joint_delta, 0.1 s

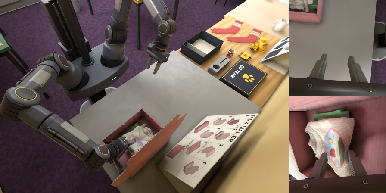R joints 23 57 28 68 -9 60 -2, 594 -156 75, 0 58 -81, 0 -81 -58, 42. L joints -15 11 -16 108 6 62 -94, 398 181 221, 0 -37 -93, -100 0 0, 42. Torso joints 503. Base. Camera 789 -251 832, -39 39 -83, 68 73 2

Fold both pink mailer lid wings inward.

R520494511493511517480500
